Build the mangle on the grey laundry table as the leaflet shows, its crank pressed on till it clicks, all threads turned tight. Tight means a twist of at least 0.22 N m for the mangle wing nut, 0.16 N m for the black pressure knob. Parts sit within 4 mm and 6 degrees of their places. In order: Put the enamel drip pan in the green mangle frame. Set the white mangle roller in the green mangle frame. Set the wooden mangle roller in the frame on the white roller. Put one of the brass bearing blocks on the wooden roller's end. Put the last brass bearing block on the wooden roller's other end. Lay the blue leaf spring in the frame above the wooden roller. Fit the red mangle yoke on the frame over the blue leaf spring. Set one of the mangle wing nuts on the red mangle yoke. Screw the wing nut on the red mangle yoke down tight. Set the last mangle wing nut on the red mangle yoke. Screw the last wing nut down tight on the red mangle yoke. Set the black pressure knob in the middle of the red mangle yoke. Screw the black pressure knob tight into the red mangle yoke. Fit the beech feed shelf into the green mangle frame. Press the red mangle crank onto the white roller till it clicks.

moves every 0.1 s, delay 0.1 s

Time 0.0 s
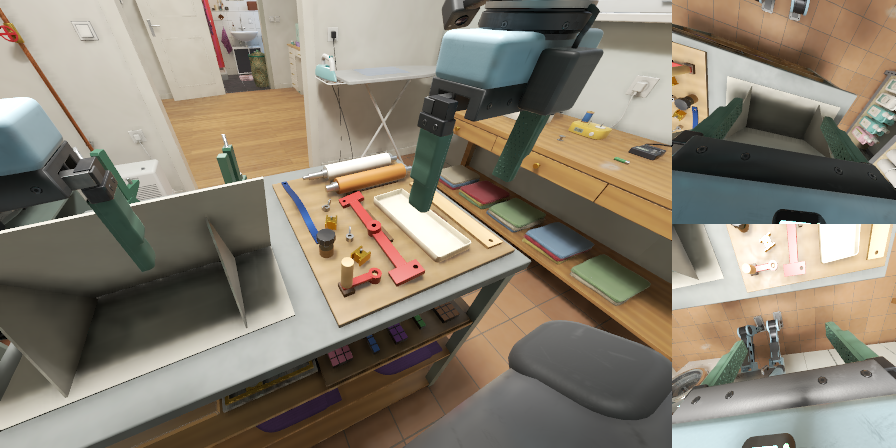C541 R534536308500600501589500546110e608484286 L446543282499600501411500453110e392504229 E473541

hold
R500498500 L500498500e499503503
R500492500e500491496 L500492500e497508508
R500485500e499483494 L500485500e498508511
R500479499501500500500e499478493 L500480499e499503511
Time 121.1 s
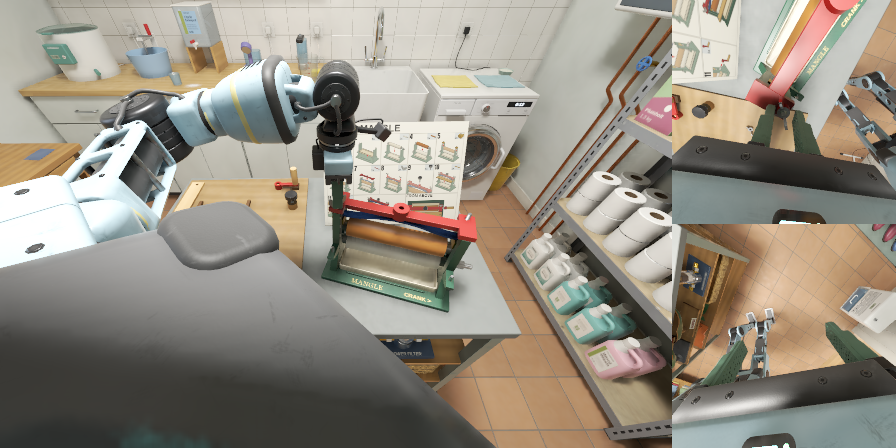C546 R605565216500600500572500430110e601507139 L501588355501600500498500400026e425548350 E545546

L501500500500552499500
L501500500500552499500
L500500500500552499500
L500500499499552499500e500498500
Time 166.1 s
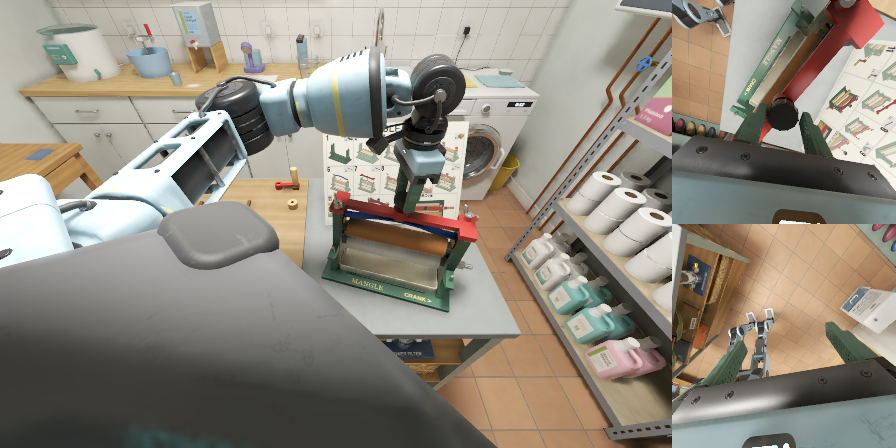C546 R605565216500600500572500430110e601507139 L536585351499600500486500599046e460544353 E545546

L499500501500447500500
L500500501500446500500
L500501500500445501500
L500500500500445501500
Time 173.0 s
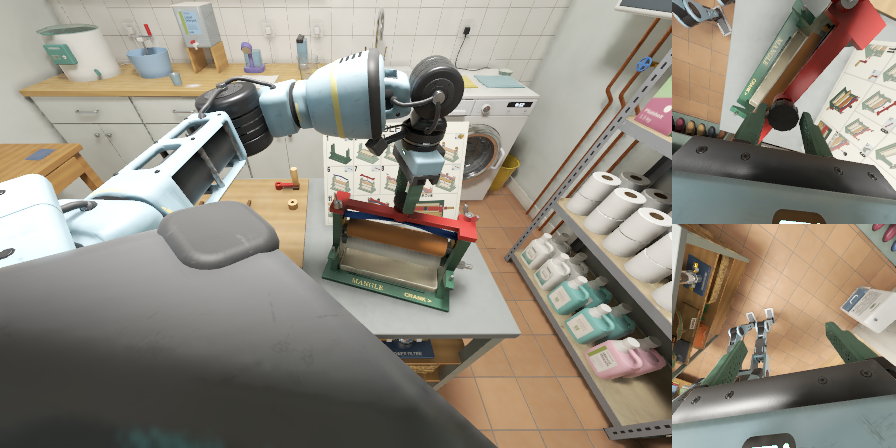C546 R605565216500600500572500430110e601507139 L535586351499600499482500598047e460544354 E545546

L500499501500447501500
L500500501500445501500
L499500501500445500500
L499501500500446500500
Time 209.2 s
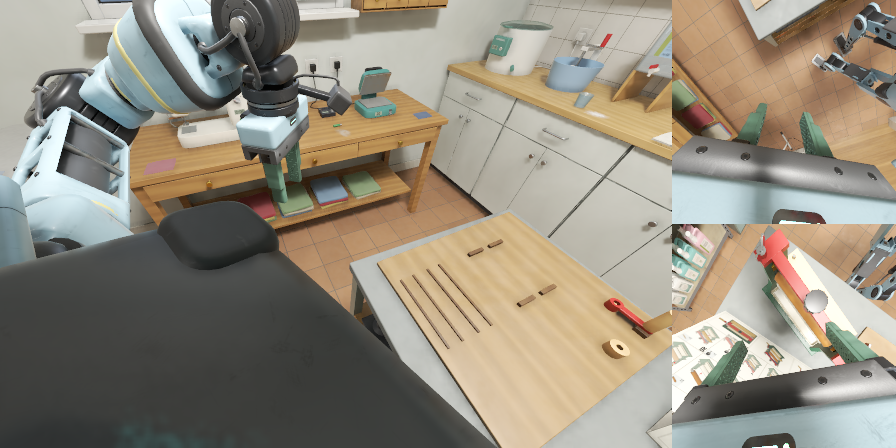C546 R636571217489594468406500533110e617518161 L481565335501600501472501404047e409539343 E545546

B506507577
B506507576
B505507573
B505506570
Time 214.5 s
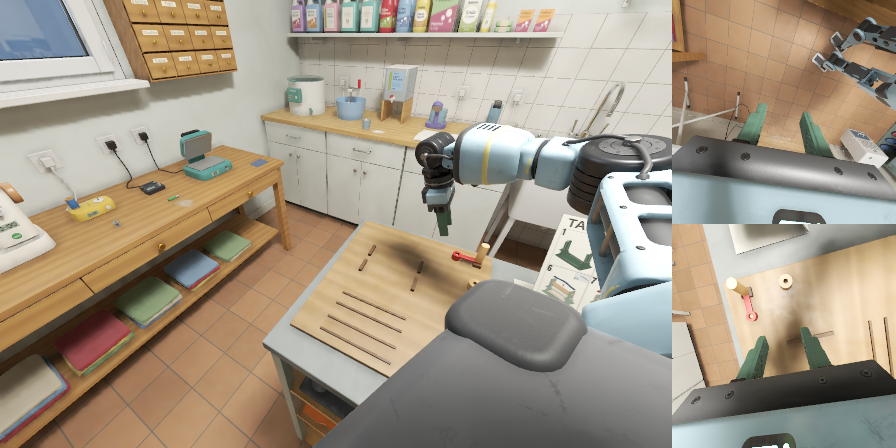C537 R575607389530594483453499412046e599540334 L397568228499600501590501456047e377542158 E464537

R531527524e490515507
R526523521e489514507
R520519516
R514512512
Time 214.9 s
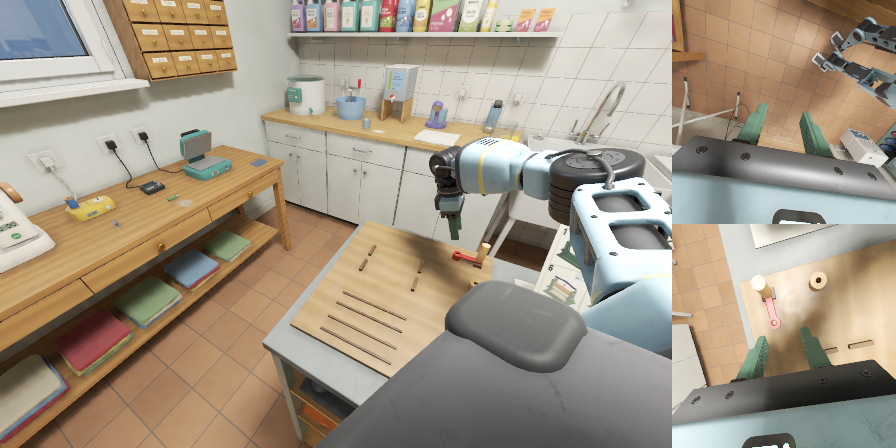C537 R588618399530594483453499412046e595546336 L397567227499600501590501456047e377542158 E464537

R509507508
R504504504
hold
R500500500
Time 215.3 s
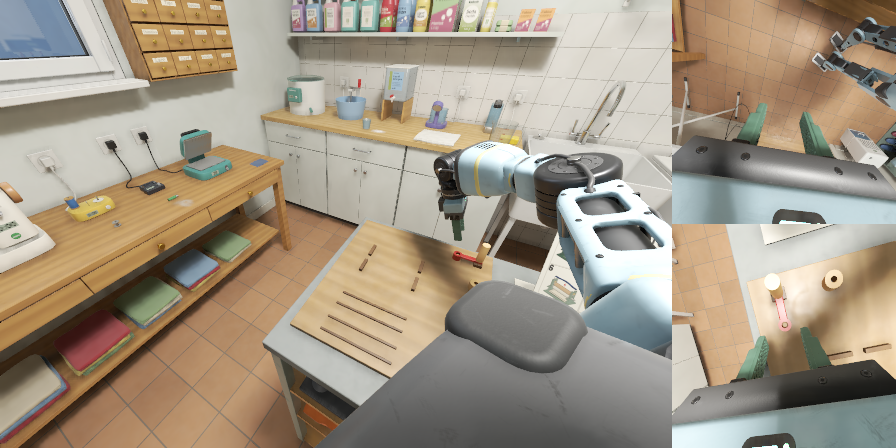C537 R591621402530594484453500412046e592548338 L397567227499600501590501456047e377542158 E464537

hold
R500502500
R498509501501499499500
R497517501502499499500
R501525499501499499500
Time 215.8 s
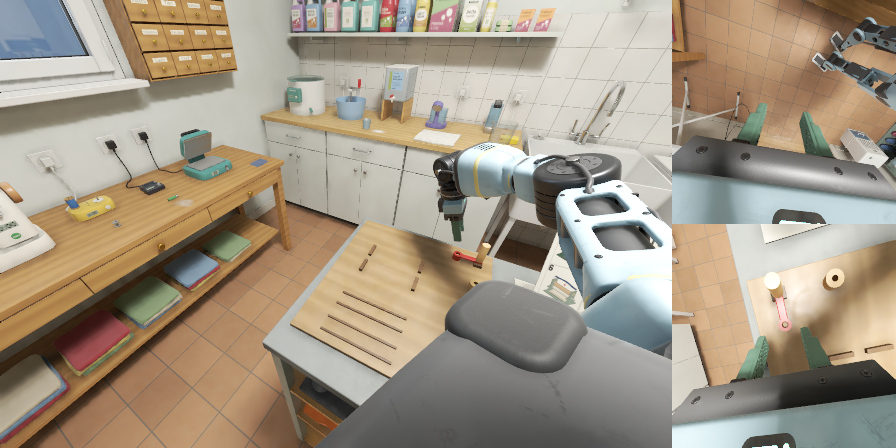C537 R591622402531594484454500411046e592549338 L397567227499600501590501456047e377542158 E464537

R506530497
R508529496
R508524496501500500500
R506518497
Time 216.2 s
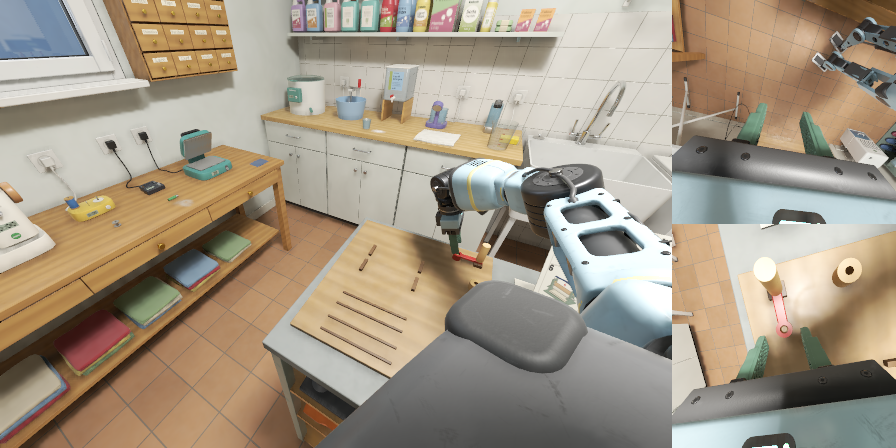C537 R593634401532594485454501411046e590554338 L397567227499600501590501456047e377542158 E464537

R504513498
R503510499
R503508499
R502505499
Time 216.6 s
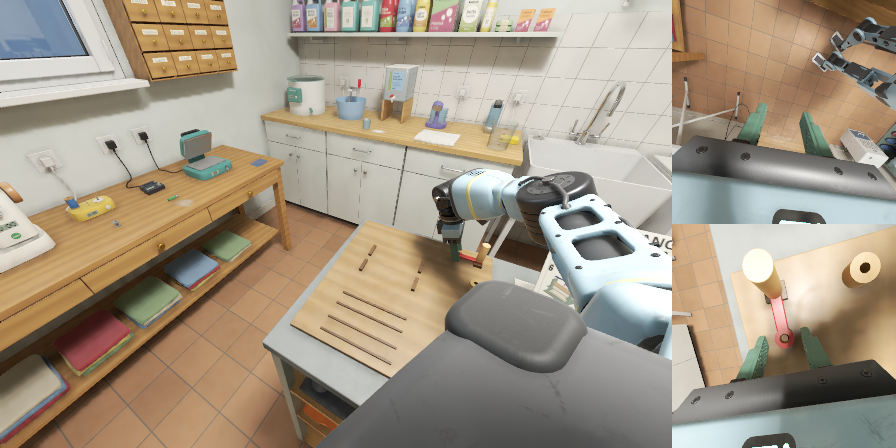C537 R595641400531594486454502411046e590557338 L397567227499600501590501456047e377542158 E464537

hold
hold
R500500500500500500470
hold
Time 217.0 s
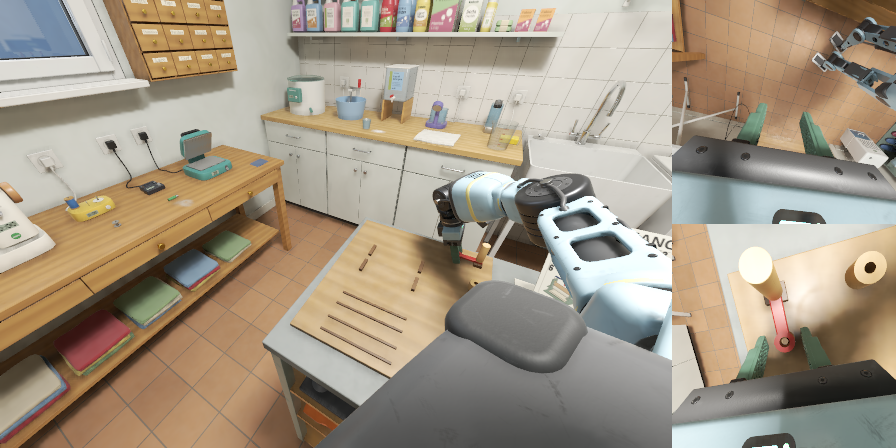C537 R595642400531594486454502411046e590557338 L397567227499600501590501456047e377542158 E464537

hold
hold
hold
hold
R500490500
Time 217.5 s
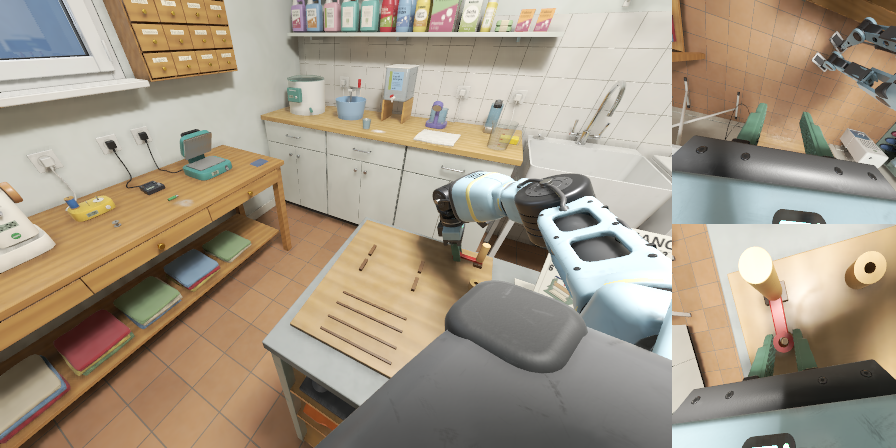C537 R595642400531594486454502411025e590557338 L397567227499600501590501456047e377542158 E464537

R499478499
R498466498
R494459496
R485460493500498503500
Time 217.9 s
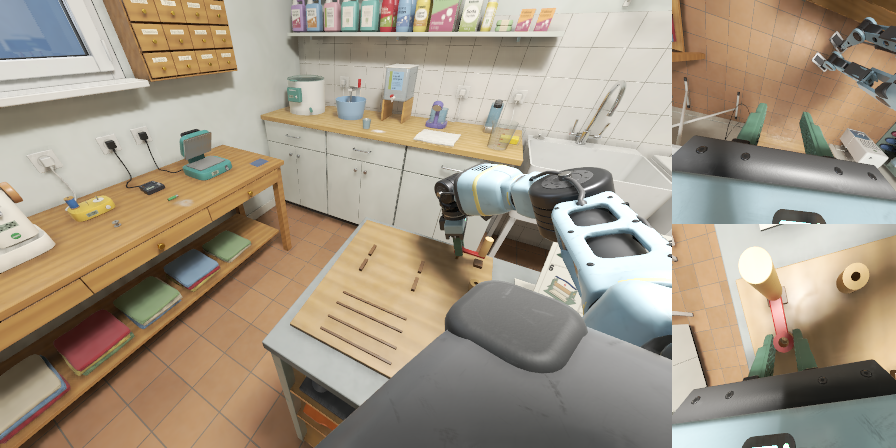C537 R595634399531594486454502411025e594553337 L397567227499600501590501456047e377542158 E464537

R476467489499496507500e516484491
R466473484499496509500
R458476481499495511500
R455477479499495511500
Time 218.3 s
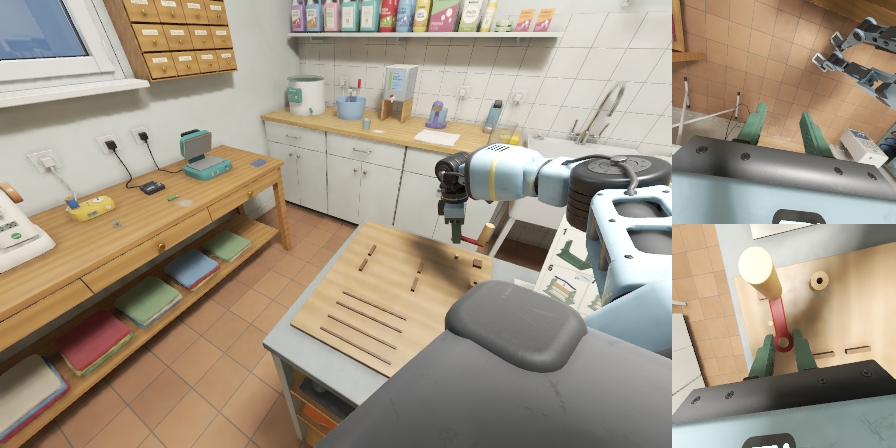C537 R585618395524596488458499409025e602546332 L397568227499600501590501456047e377542158 E464537

R453475479500495512500
R453474479500494512500
R453475479499494512500
R453475479499494513500
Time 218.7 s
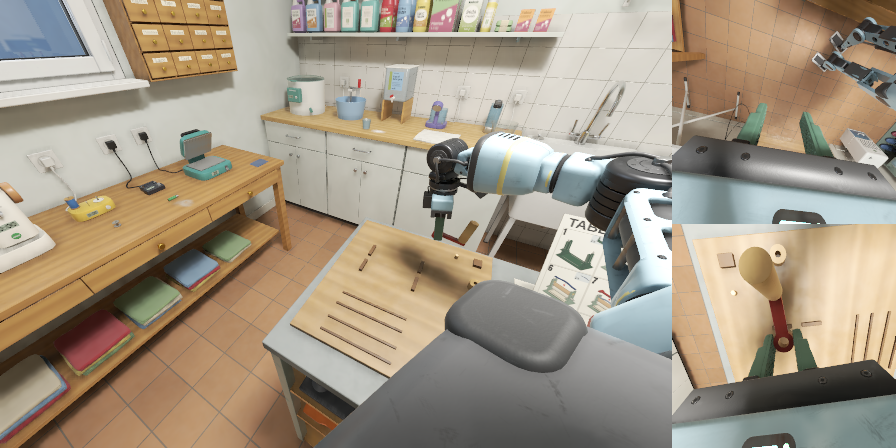C537 R565608385508599489467492406025e607545329 L397568227499600501590501456047e377542158 E464537

R453474479499494513500
R454473479499494514500e500493500
R453472479499493515500
R454471480500494514500
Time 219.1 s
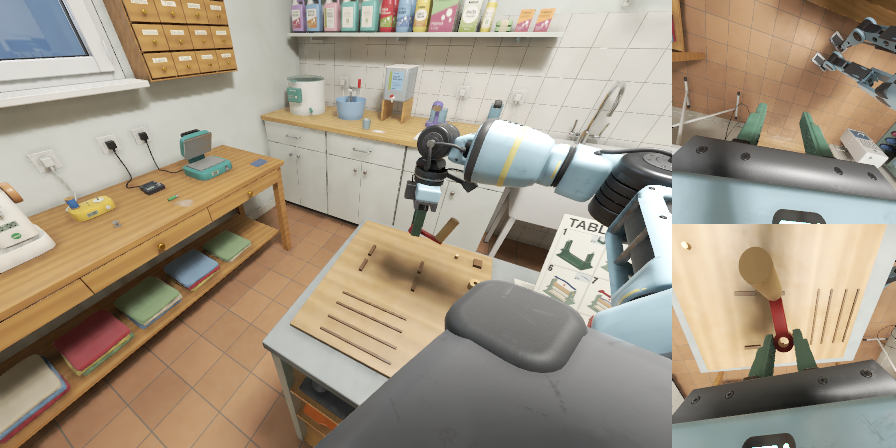C537 R545596375490599488478486403025e608543328 L397568227499600501590501456047e377542158 E464537

R455470480500495511500
R457469480499496509500
R457469480499496509500
R458469481500496509500e486487508
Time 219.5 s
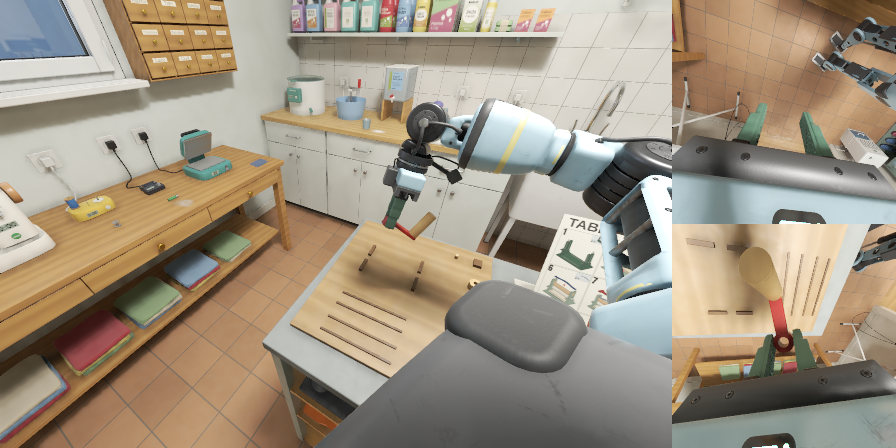C537 R526583366474595486489482402025e605540330 L397567227499600501590501456047e377542158 E464537

R461470481500496509500e486486507
R467473484500496508500
R474479488500497506500
R481484492500498505500
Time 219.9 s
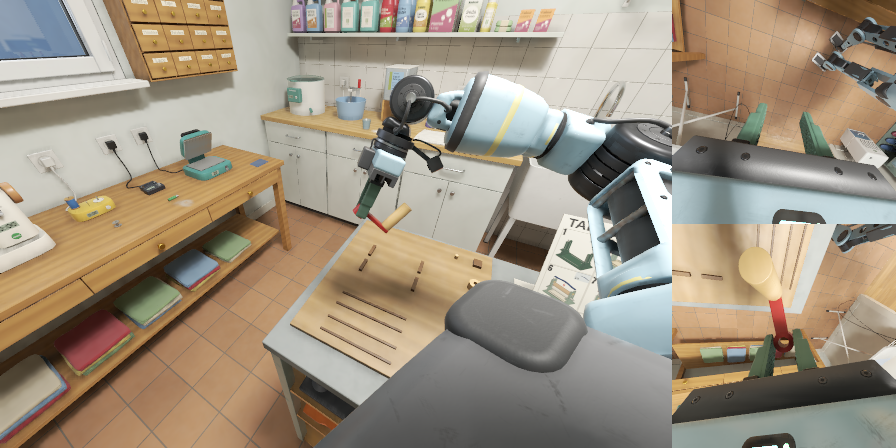C537 R509571357463591483498481402025e599535333 L397568227499600501590501456047e377542158 E464537

R487489494500499504500
R494494497
hold
hold
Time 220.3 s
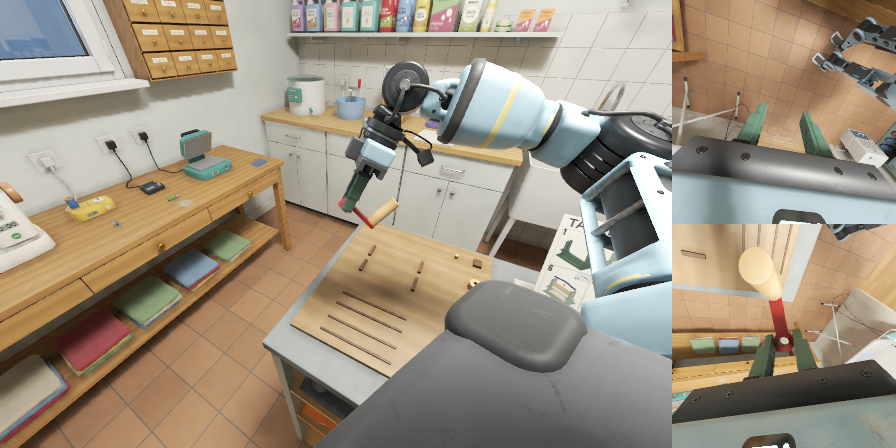C537 R503566354458589483501481402025e597533334 L397568227499600501590501456047e377542158 E464537

hold
B500500498
B500500493
B500499485
B499498477
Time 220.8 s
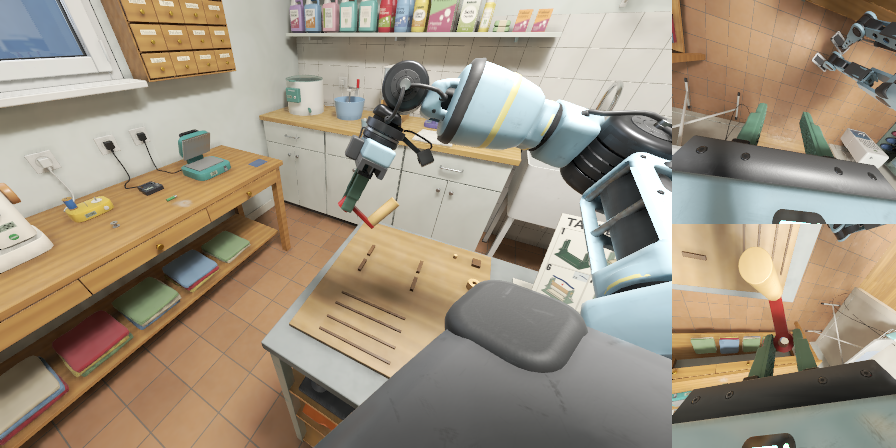C537 R503566354458589483501481402025e597533334 L397568227499600501590501456047e377542158 E464537

B499498469
B499498461
B499498454
B498497448
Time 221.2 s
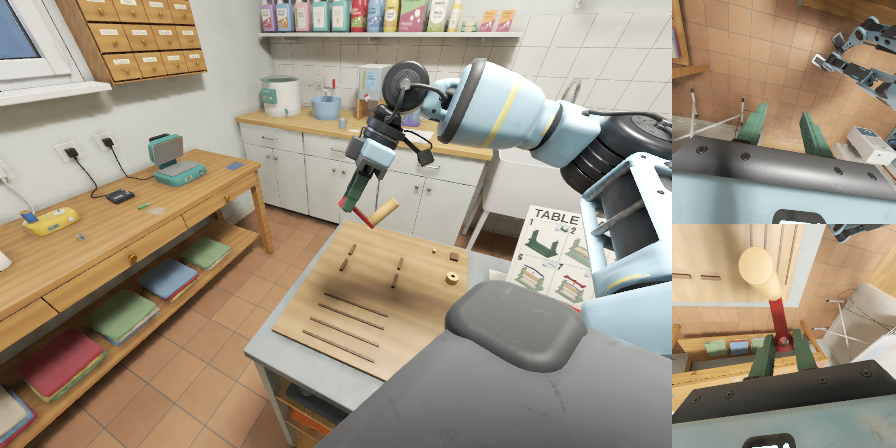C537 R503566354458589483501481402025e597534334 L397568227499600501590501456047e377542158 E464537

B498497442
B498496437
B498496432
B498496428
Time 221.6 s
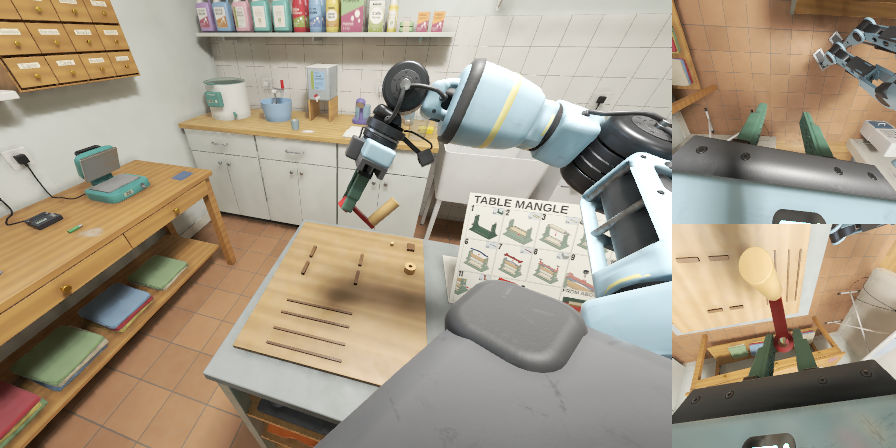C537 R503566354458589483501481402025e597534334 L397568227500600501590501456047e377542158 E464537

B498496425
B498496421
B498495419
B498495418
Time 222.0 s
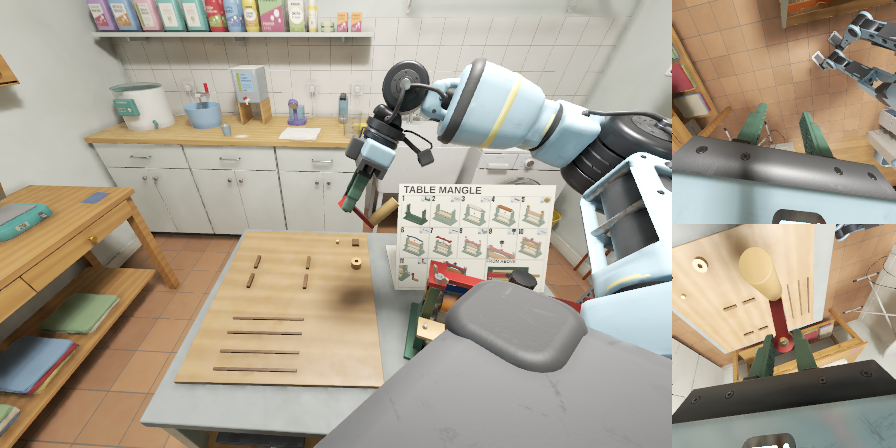C537 R503566354458589483501481402025e597534334 L397568227500600500590501456047e377542158 E464537

B497495418
B497496419
R500499499 B498496419
B498496421
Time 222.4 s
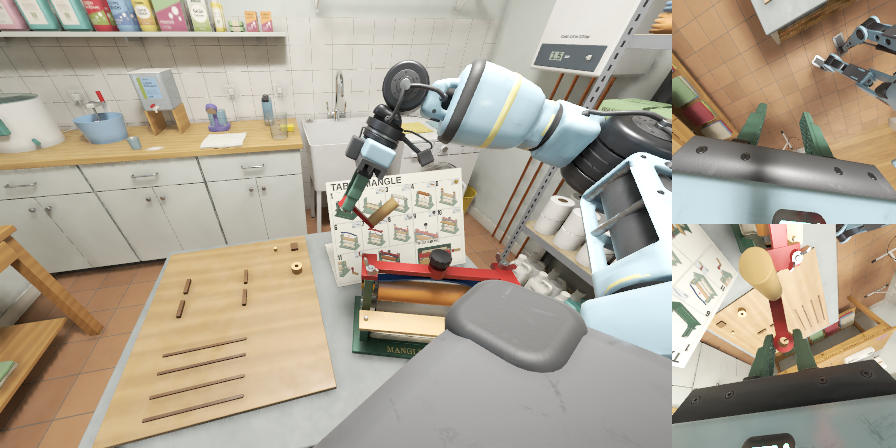C537 R503566354458589483501481402025e597534334 L397568227500600500590501456047e377542158 E464537

B498496424
B498496428
B498496432
R500499499500499499500 B498496436
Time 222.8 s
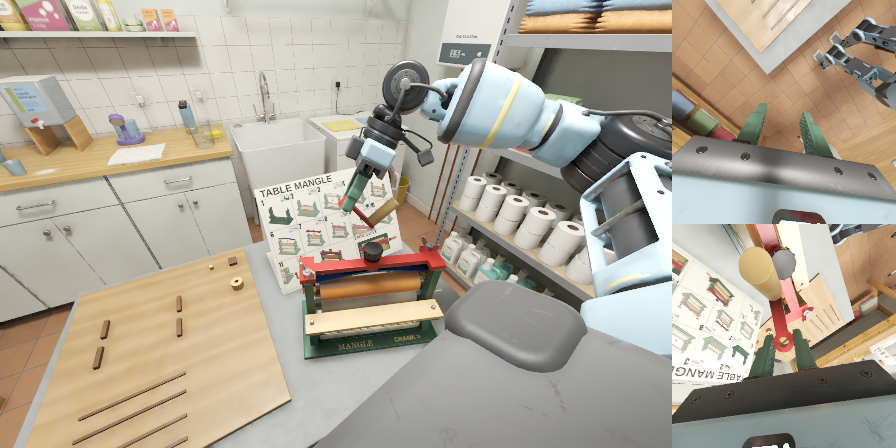C537 R503566354458589483501481402025e597533334 L397568227500600500590501456047e377542158 E464537

B498496441
B498497449
R500500500 B499498455
B499498461
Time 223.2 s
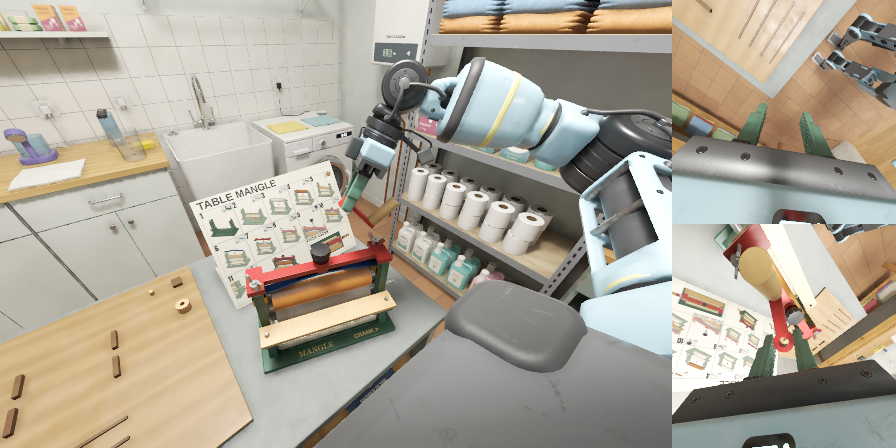C537 R503566354459589482501481402025e596533334 L397568227499600500590501456047e377542158 E464537

R499500500 B499498469
B499498476
B500499484
B500500492
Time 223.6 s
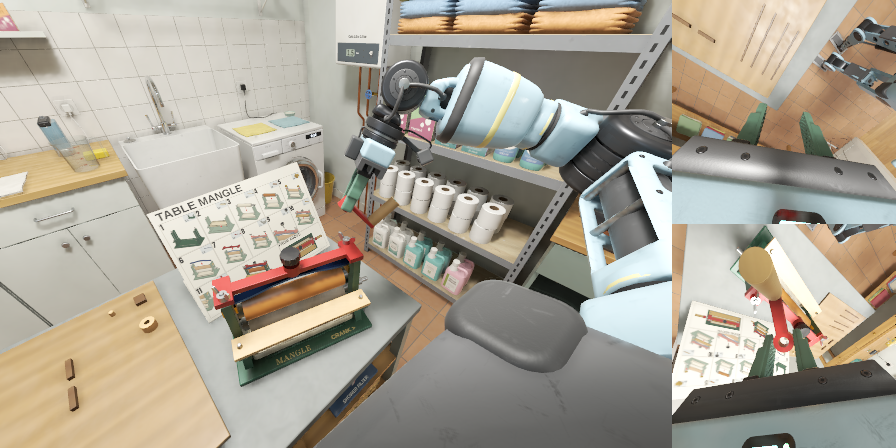C537 R503566354459589482501481402025e596533334 L397568227499600500590501456047e377542158 E464537

hold
hold
hold
hold
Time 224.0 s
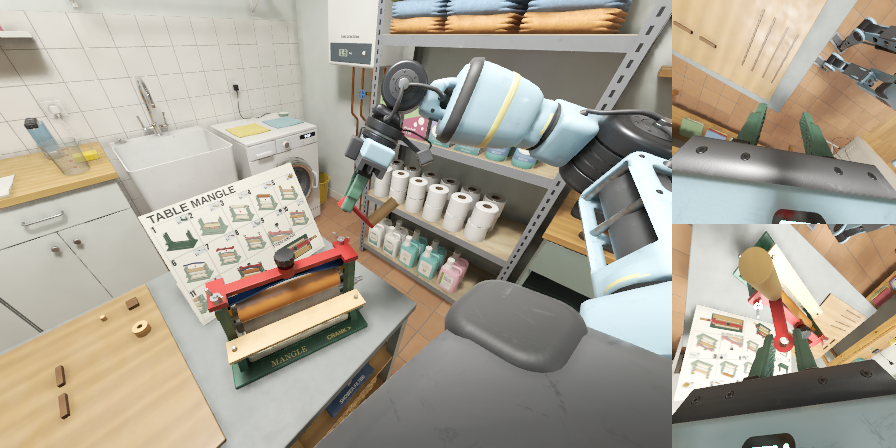C537 R503566354459589482501481402025e596533334 L397568227499600501590501456047e377542158 E464537

hold
hold
R501501500
R506506503500498505500
R511514506500496510500
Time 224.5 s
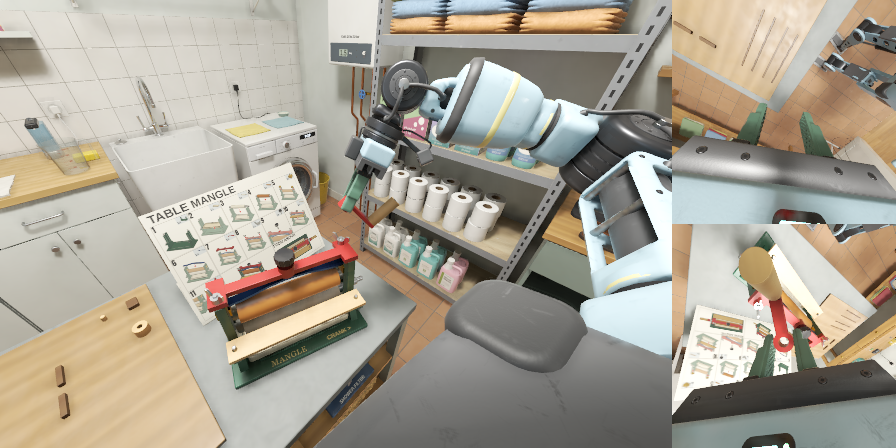C537 R503566354459589482501481402025e596533334 L397568227499600501590501456047e377542158 E464537

R517522509500495513500
R520528511500494515500
R519530510500494515500
R517531508500494515500
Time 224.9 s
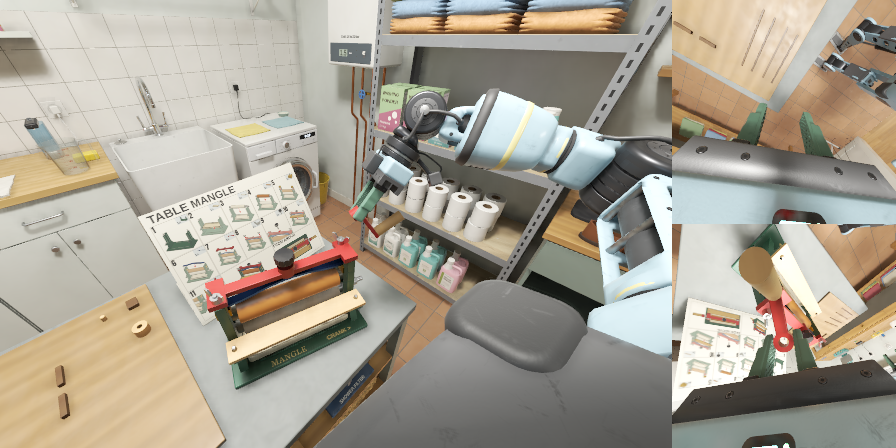C537 R510575358445580478512482402025e606542329 L397568227499600501590501456047e377542158 E464537

R515534508500494515500
R516538508500494515500
R517542509501493515500
R518544509501494515500
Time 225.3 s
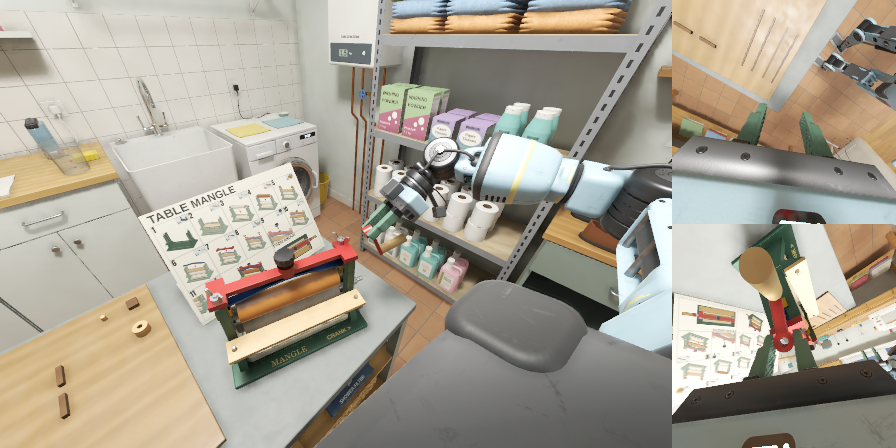C537 R517590362430566472525486404025e612548325 L397568227499600501590501456047e377542158 E464537

R518544509501494514500
R518544509501494514500
R517542508501494514500
R515537507501494513500e478516516
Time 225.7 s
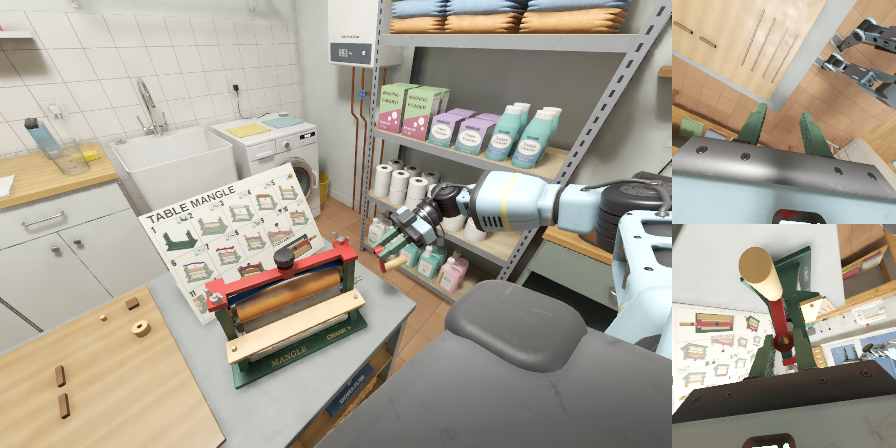C537 R524610366420549465537493407025e610553327 L397568227499600501590501456047e377542158 E464537

R508528504501495511500
R499520500501497508500
R490513495500498504500
R483507492
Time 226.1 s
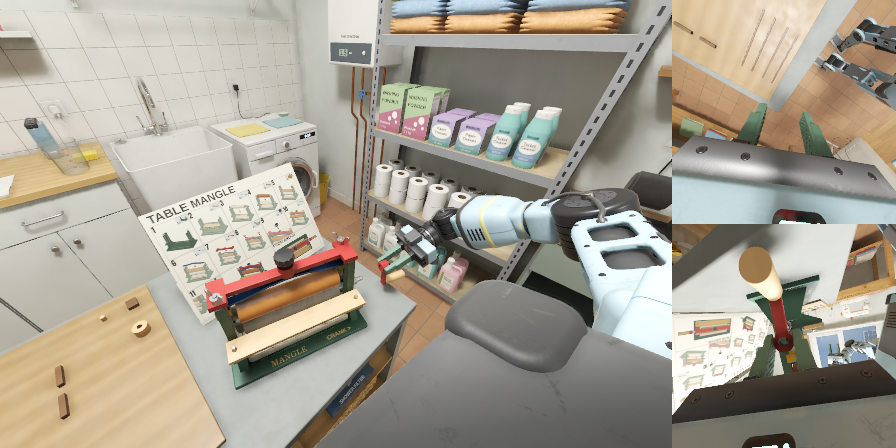C537 R528624368416536459544499410025e601560332 L397568227499600501590501456047e377542158 E464537

R482503492
R487501493
R493500496
hold
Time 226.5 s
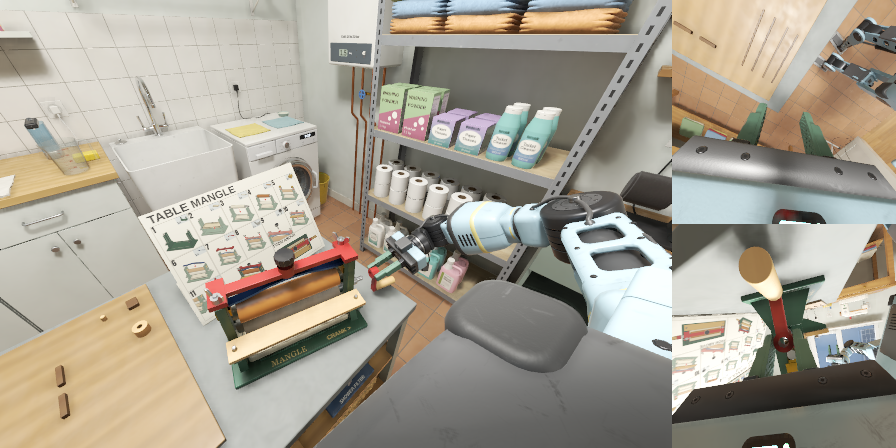C537 R521626364416535458545500411025e600562333 L397568227499600501590501456047e377542158 E464537

hold
R498500499501500500500
R496501499502499500500
R495501498
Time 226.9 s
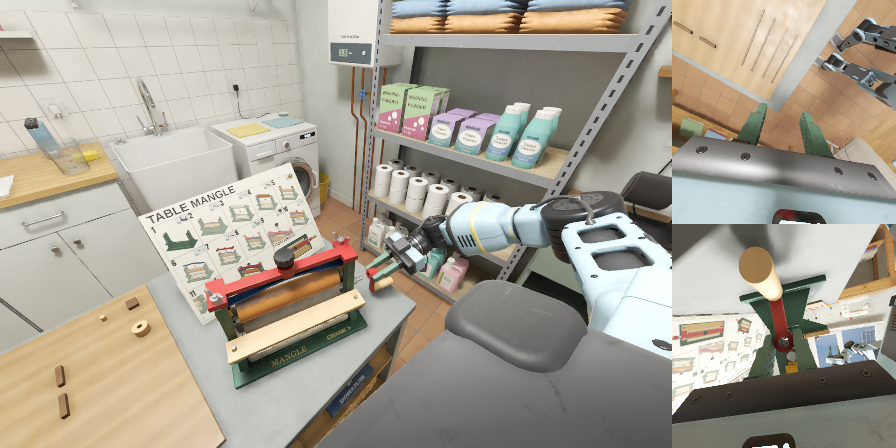C537 R520626364416535458545501411025e600561333 L397568227499600501590501456047e377542158 E464537

R494501498501500500500
R494501497
R495500497
R494500497
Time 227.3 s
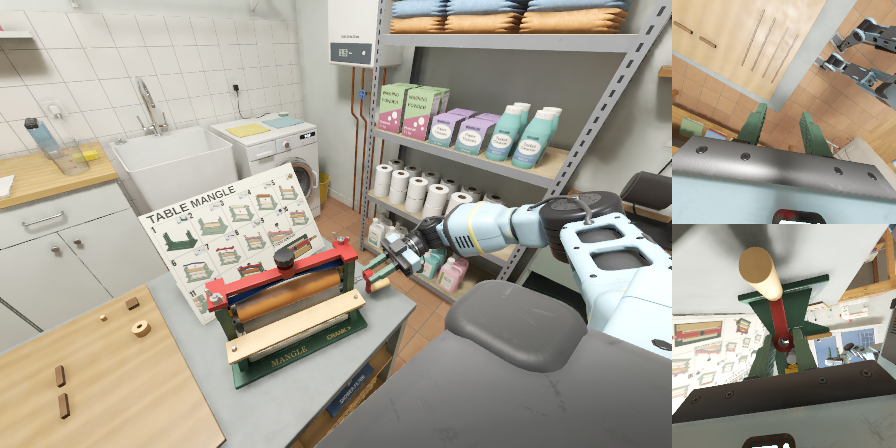C537 R518626363416536458545502411025e599562333 L397568227499600501590501456047e377542158 E464537

R494500497
R494500497
R495499497
R497499498
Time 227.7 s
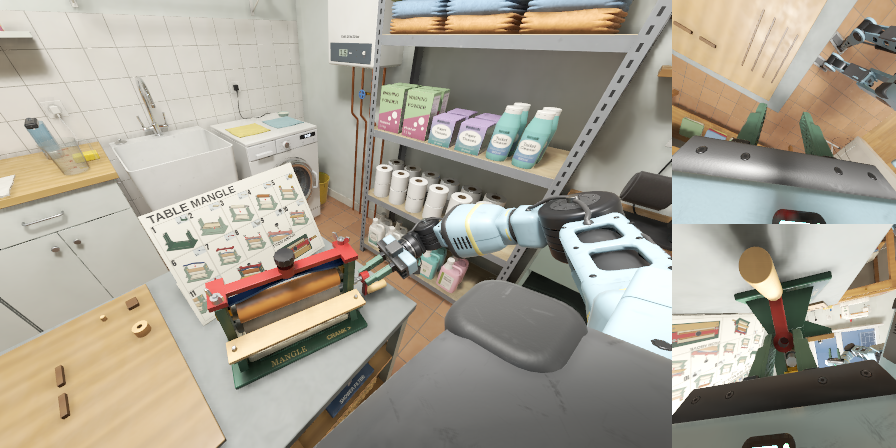C537 R515626361416536458545502411025e599562333 L397568227499600501590501456047e377542158 E464537

R499500500
hold
R500500500
hold
R497500498
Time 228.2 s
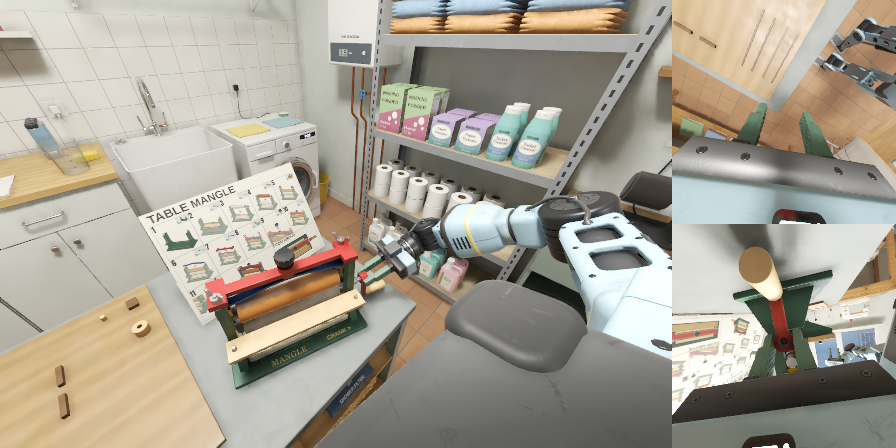C537 R515626361416535458545502411025e599562333 L397568227499600501590501456047e377542158 E464537

R494500497500499499500
R493500497
R493499497
R494499497
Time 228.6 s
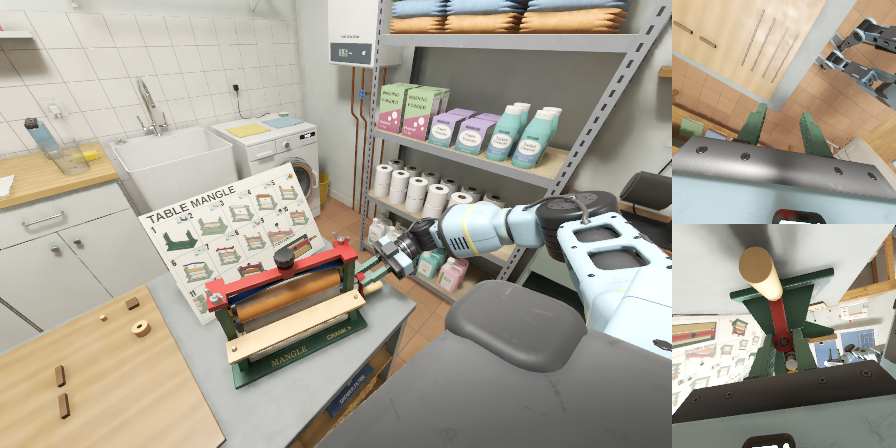C537 R512626360417536458546502411025e598562333 L397568227499600501590501456047e377542158 E464537

R493500497
R492500496
R491500495
R490500495
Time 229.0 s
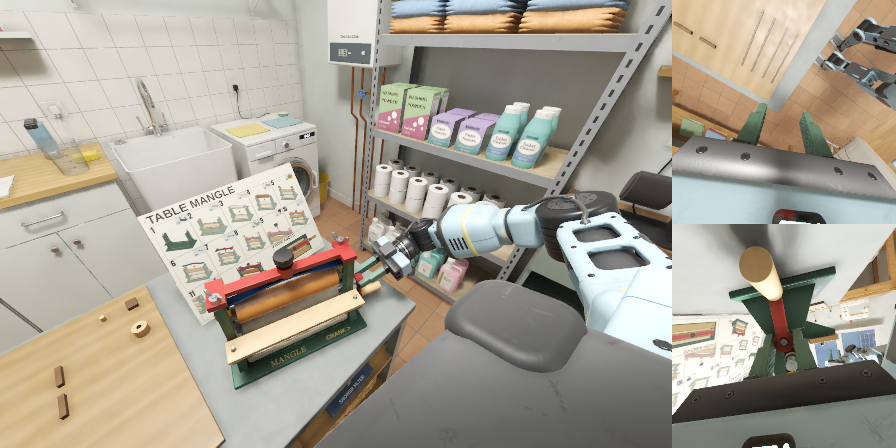C537 R511626360417536458546502411025e598562333 L397568227499600501590501456047e377542158 E464537

R489500494
hold
hold
R488499493
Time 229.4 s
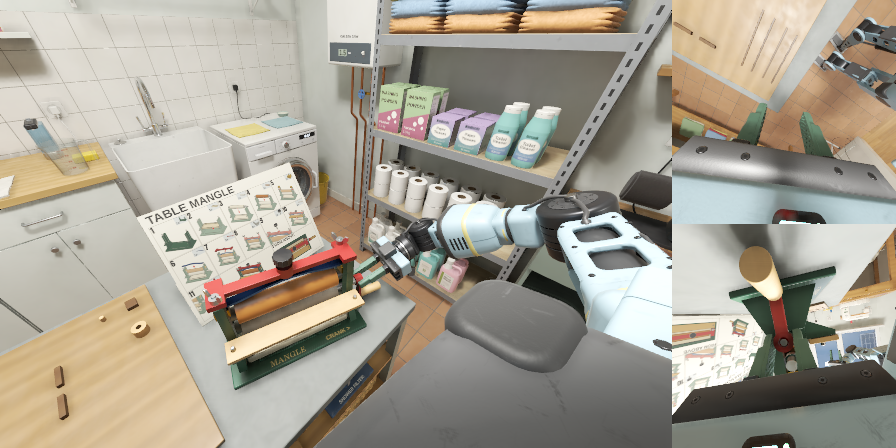C537 R511626360417537458545502411025e598562333 L397567227499600500590501456047e377542158 E464537

R487500493
R487500493
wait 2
R491500495
R495500497
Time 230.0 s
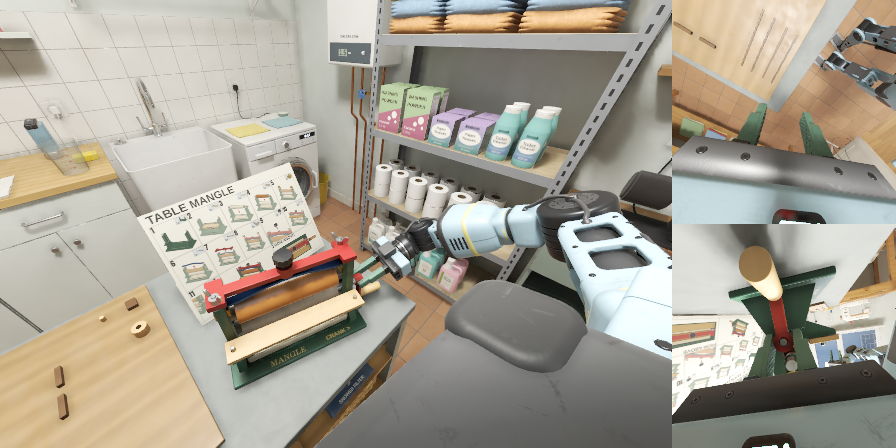C537 R511626359417537458545502411025e598562333 L397567227499600500590501456047e377542158 E464537

R498500499
R500500500
R501500501
R502500501
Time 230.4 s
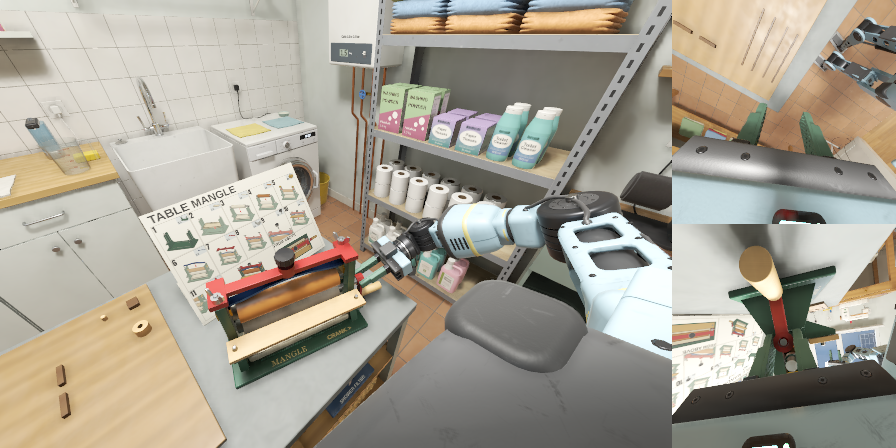C537 R512626360417537458546502411025e599562333 L397568227499600501590501456047e377542158 E464537

hold
hold
hold
R501500500500500500500
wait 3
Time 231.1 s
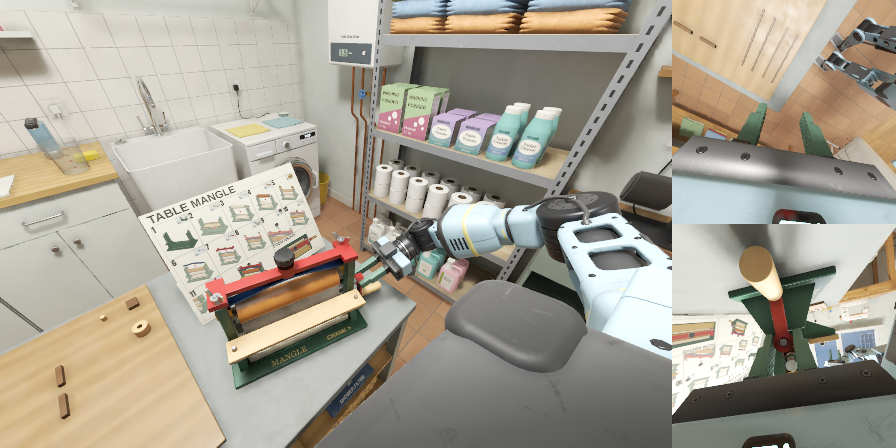C537 R511626360417537458546502411025e598562333 L397568227499600501590501456047e377542158 E464537

R500500500
hold
hold
hold
R500500500500500500519
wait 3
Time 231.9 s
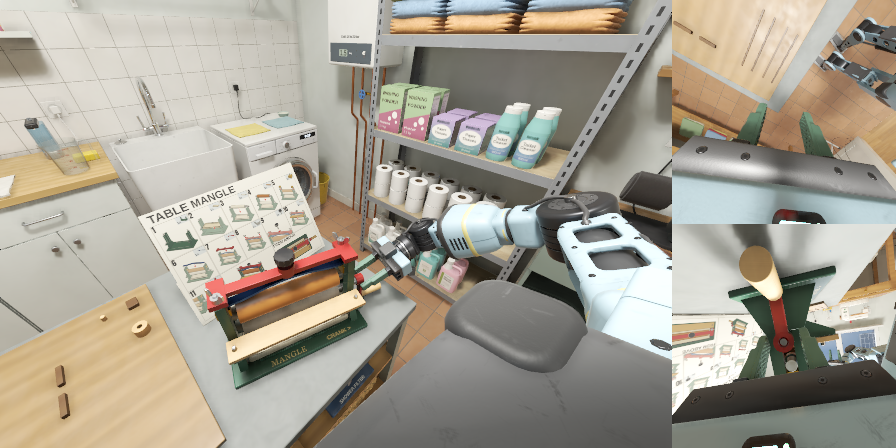C537 R511626360417537458546502411044e598562333 L397568227499600501590501456047e377542158 E464537

R502499501500500500506
R510496504
R519493509500500501500
R526489512
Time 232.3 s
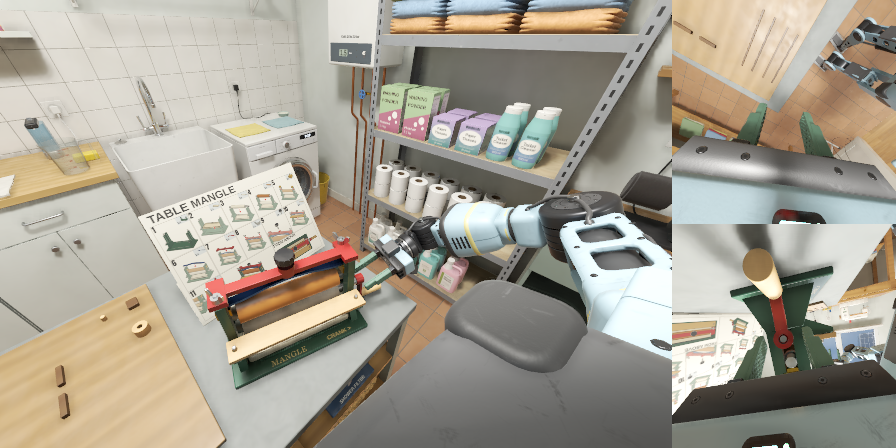C537 R514625361417536458546502411050e599562333 L397568227499600501590501456047e377542158 E464537

R528485513500500500520
R527478513
R525475512
R521475510
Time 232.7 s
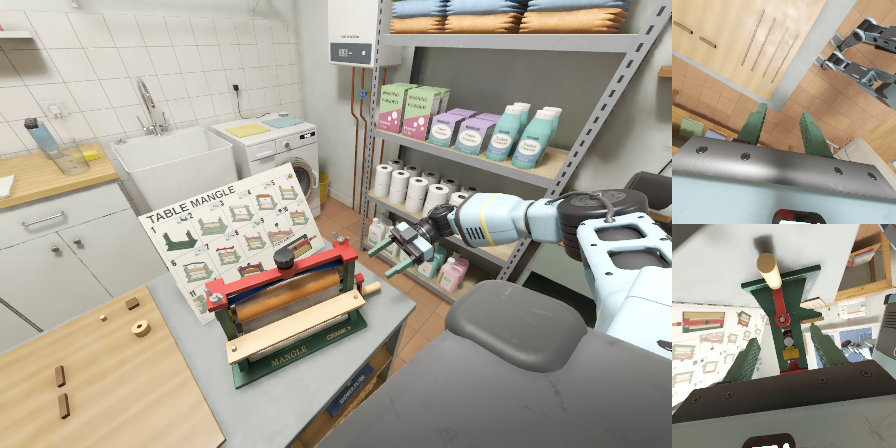C537 R526617367417536458546502411070e603559331 L397568227499600501590501456047e377542158 E464537

R516479508
R511484506
R507490504
R503495502
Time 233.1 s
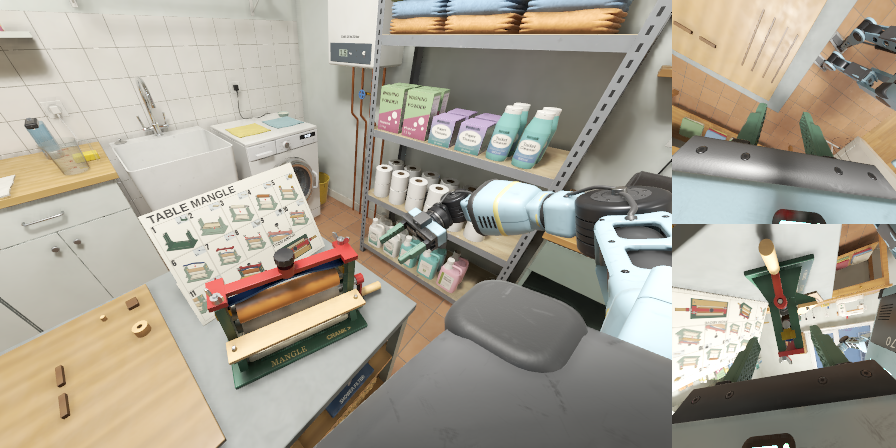C537 R532609370417536458546502411070e607556329 L397568227499600501590501456047e377542158 E464537

hold
hold
hold
hold
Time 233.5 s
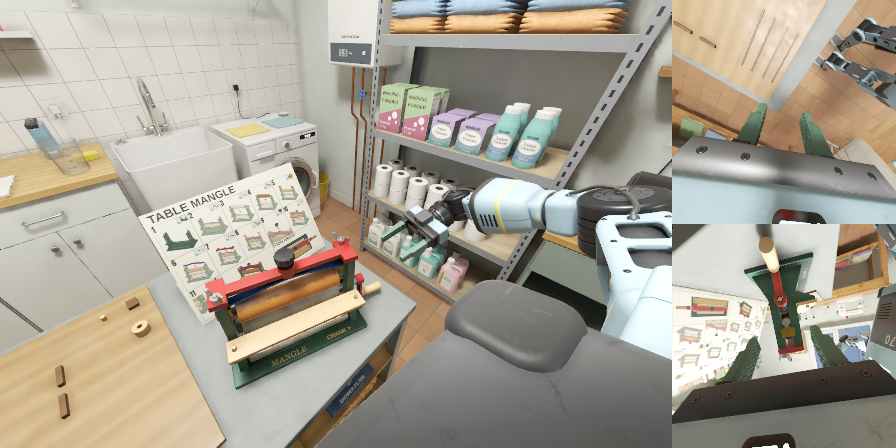C537 R533608371417536458546502411070e607556329 L397568227499600501590501456047e377542158 E464537

hold
hold
hold
hold
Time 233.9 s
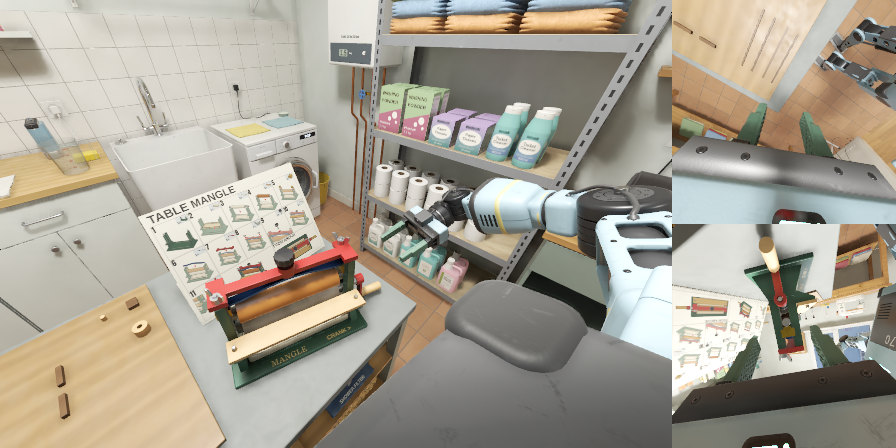C537 R533608371417536458546502411070e607556329 L397568227499600501590501456047e377542158 E464537

done
